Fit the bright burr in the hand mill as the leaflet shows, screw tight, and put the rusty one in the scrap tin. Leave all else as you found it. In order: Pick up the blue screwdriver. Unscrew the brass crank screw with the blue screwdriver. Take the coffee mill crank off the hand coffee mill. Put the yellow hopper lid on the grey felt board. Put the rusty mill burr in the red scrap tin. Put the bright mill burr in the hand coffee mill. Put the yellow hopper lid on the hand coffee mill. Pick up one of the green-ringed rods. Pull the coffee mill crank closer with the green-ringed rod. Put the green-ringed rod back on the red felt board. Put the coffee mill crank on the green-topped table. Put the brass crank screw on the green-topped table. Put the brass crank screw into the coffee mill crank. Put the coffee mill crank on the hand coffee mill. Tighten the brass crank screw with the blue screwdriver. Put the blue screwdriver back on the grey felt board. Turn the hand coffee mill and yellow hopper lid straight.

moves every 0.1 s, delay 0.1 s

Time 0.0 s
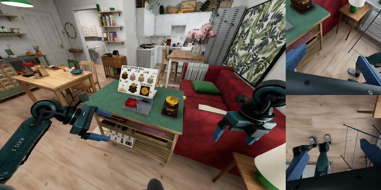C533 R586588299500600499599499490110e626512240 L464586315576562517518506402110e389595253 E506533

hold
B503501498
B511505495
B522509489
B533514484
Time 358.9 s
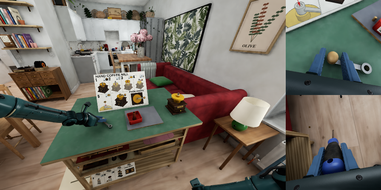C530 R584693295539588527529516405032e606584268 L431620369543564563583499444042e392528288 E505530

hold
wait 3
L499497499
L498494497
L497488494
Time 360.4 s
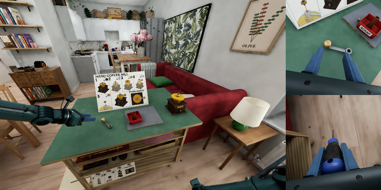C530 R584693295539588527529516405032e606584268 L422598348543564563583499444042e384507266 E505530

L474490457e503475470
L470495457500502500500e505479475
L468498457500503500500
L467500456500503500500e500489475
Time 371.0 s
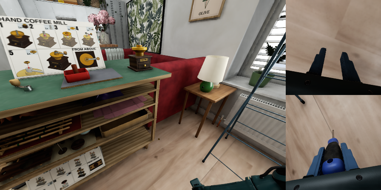C530 R584693295539588527529516405032e610584266 L411731252500600500577500564032e398603250 E505530

B511466434
B510469440
B509473448
B508478458
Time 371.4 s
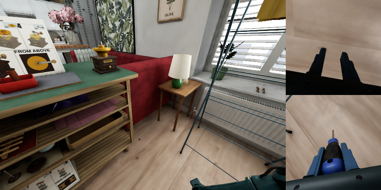C530 R584693295539588527529516406032e609584267 L411731252500600500577500564032e397603249 E505530

B506484469
B504491481
B502496491
B504499491
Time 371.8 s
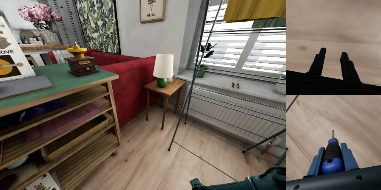C530 R584693295538588527529516406032e607584268 L411731252500600500577500564032e395603247 E505530

B510498481
B518495466
B525492452
B530491441
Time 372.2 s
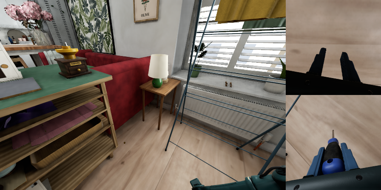C530 R584693295539588527529516405032e608584268 L411731252500600500577500564032e396603250 E505530

B534490433
B537488427
B539487424
B538487424
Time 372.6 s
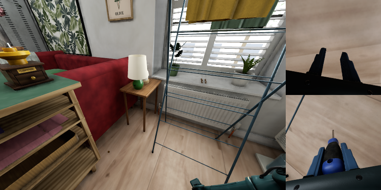C530 R584693295539588527529516405032e609584267 L411731252500600500577500564032e397603251 E505530

B537488426
B534489431
B531491439
B526492449
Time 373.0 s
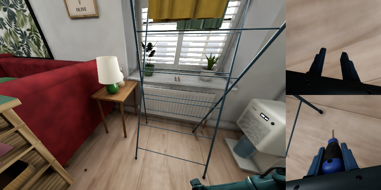C530 R584693295539588527529516405032e608584268 L411731252500600500577500564032e396603250 E505530

B520494460
B513496473
B506499487
hold
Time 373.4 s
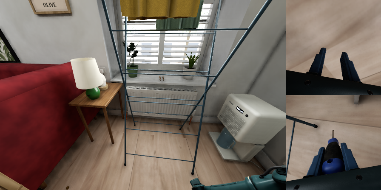C530 R584693295539588527529516405032e606584268 L411731252500600500577500564032e395603247 E505530

hold
hold
hold
E501500
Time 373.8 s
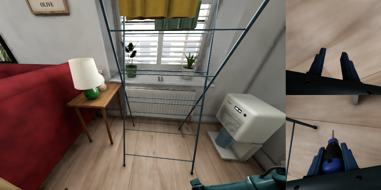C530 R584693295539588527529516405032e606584268 L411731252500600500577500564032e395603246 E505530

E514507
E542520
E576537
E603550
E614556
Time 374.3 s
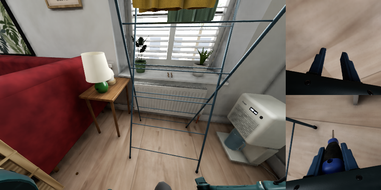C536 R596691278543588519510516402032e613582248 L418729269500600500587500548032e401601267 E516535

E605551
E577538
hold
hold
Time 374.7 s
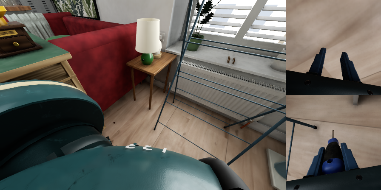C547 R610685237547588500470516406032e613577203 L444724301500600500600500509032e427596305 E540547

hold
hold
hold
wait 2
B501501496
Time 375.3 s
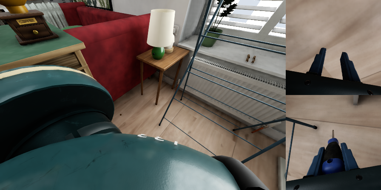C548 R610685233547588498466516407032e612576199 L447723303500600500600500505032e430595308 E542548

B507505485
B515511469
B522516454
B528520442
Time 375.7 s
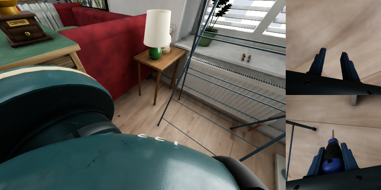C548 R610685233547588498466516407032e612576198 L447723303500600500600500505032e432595311 E542548

B532523433
B535524428
B535523428
B532522433
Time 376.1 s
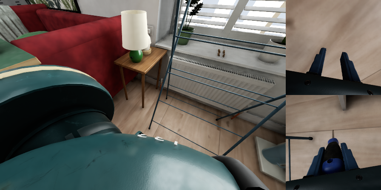C548 R610685233547588498466516407032e612576198 L447723303500600500600500505032e433595312 E542548

B528519442
B522515454
B515510469
B506505485
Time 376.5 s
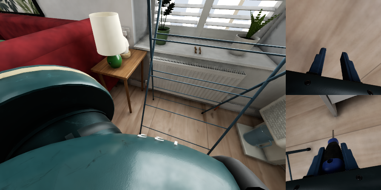C548 R610685233547588498466516407032e612576198 L447723303500600499600500505032e431595309 E542548

B501504497
B498506501
B498512500
B498518498
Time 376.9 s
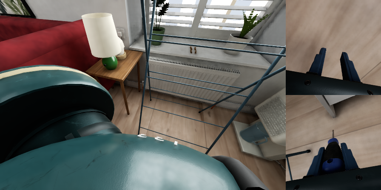C548 R610685233547588498466516407032e612576199 L447723303500600499600500505032e429595309 E542548

B499524497
B498528497
B497532497
B497534497
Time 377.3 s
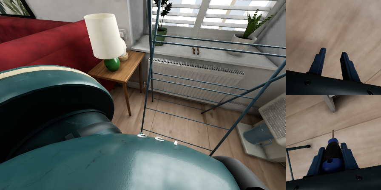C548 R610685233547588498466516407032e611576200 L447723303500600499600500505032e429595309 E542548

B497536497
B497537497
B497537496
B497536496
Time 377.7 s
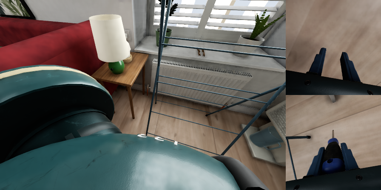C548 R610685233547588498466516407032e611576200 L447723303500600499600500505032e429595309 E542548

B497534497
B497532497
B497529497
B498524498
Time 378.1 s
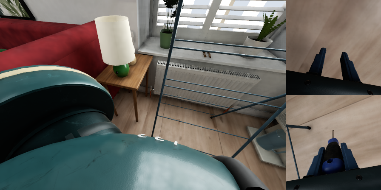C548 R610685233547588498466516407032e611576199 L447723303500600499600500505032e429595309 E542548

B498519499
B499514499
B499509499
hold
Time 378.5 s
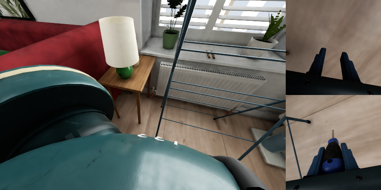C548 R610685233547588498466516407032e612576199 L447723303500600499600500505032e430595308 E542548

hold
hold
hold
hold
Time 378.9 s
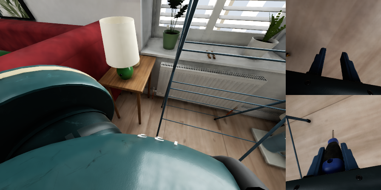C548 R610685233547588498466516407032e613576199 L447723303500600500600500505032e430595308 E542548

hold
L497501500
L493501499501500500500e499500499
L490502498502499501500e498500498
L487502497502499501500e497501497
L484502496502499501500e496501496
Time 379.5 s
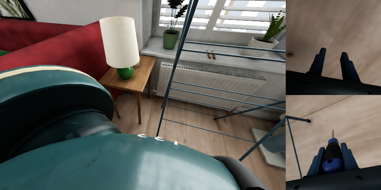C548 R610685233547588498466516407032e613576199 L444724303499600501600501506032e429595307 E542548

L480502494503499500500e496500495
L479503492e496501494
L479502490501499500500e495501494
L478502488501499500500e494500494
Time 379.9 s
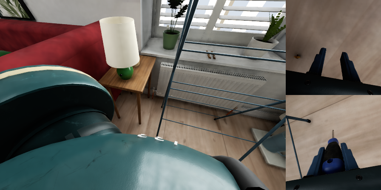C548 R610685233547588498466516407032e612576199 L436725300499600504600500507032e427596305 E542548

L477501486500499499500e494501494
L479501485499499499500e495501494
L478500483498499499500e495500495
L480499482497499499500e495500495
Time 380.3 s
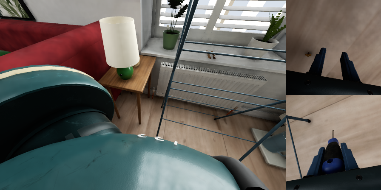C548 R610685233547588498466516407032e613576199 L426725294500600504600499508032e425596302 E542548

L480498483496500500500e495500495
L481499484496500500500e496500495
L483499485496500500500e497500496
L487498486497499500500e497500496
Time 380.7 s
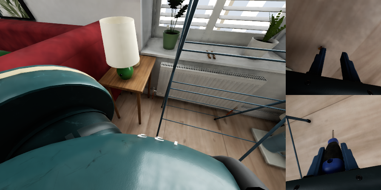C548 R610685233547588498466516407032e612576199 L418725287501600498600499508032e423596300 E542548

L489498490498499501500e498500497
L493499494498500500500e499500498
L497500497e499500500
hold
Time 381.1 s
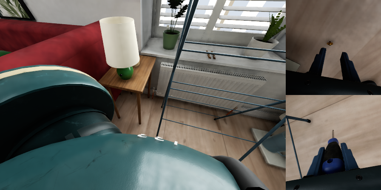C548 R610685233547588498466516407032e612576199 L414724283501600495600500509032e422596300 E542548

hold
hold
hold
R500502500 L500502500
R500508500e500508500 L500509500e500508500
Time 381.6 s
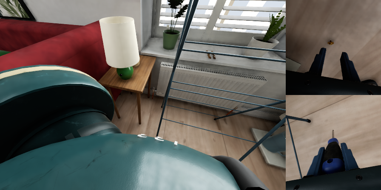C548 R610685233547588498466516407032e612576199 L414724283501600495600500509032e422596299 E542548

R500516500e500517500 L500517499e500517501
R500522500e500522500 L500523500e500523500
R500523500e500523500 L499523501e500523499
R499520500e500520500 L500520500e500520502
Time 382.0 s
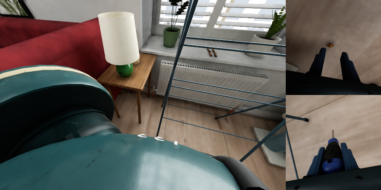C548 R611685233547588498466516407032e612578199 L414724283501600495600500509032e423597299 E542548

R499512500e501513499 L500512500e500512503
L500504501e500504501
Le500500499
hold
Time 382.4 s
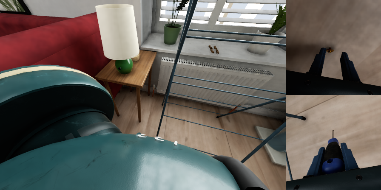C548 R610685233547588498466516407032e612576199 L414724283501600495600500509032e422596300 E542548

R500500500
hold
L500501499
L499503498500499500500
L499505497
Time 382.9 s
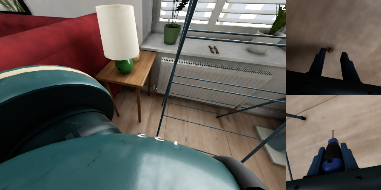C548 R610685233547588498466516407032e612576199 L414725282501600495600500509032e422596299 E542548

L499505497
L499505497500499500500
L499505497
L498505496500499501500
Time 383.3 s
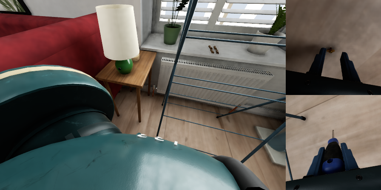C548 R610685233547588498466516407032e612576199 L413727281501600495599500511032e423598295 E542548

L498504497
L498505497500499500500
L499505497
L499505497500499500500
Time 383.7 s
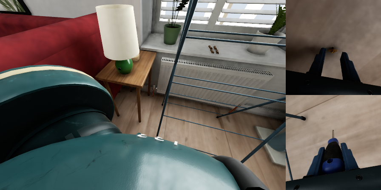C548 R610685233547588498466516407032e612576199 L413729280501600495599500512032e424600292 E542548

L499505497
L499505499
L499505500
L499505500
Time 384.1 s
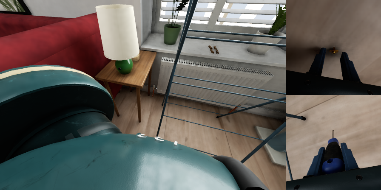C548 R610685233547588498466516407032e612576199 L412731279501600495599500512032e427603290 E542548

L500506500
L501506500
L500504500
L499503500
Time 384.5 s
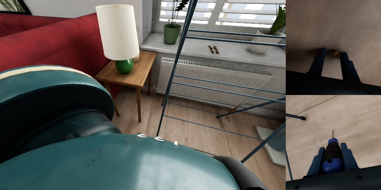C548 R610685233547588498466516407032e612576199 L413733279501600495599500512032e431605287 E542548

L500502500
hold
hold
hold
L500501500
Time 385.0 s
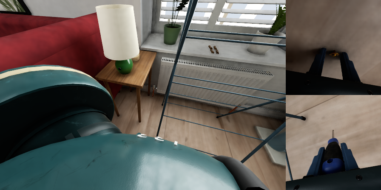C548 R610685233547588498466516407032e612576199 L413733279501600495599500512032e432606286 E542548

L500502501
L501502501
hold
L500500500
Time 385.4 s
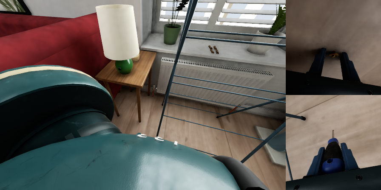C548 R610685233547588498466516407032e612576199 L413734279501600494599500512032e433607285 E542548

hold
hold
hold
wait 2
L500500500500500500468
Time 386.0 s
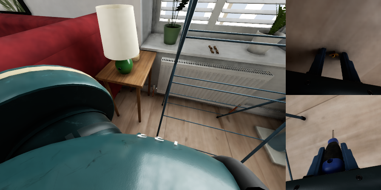C548 R610685233547588498466516407032e612576199 L413734279501600495599500512032e433606285 E542548

hold
hold
hold
hold
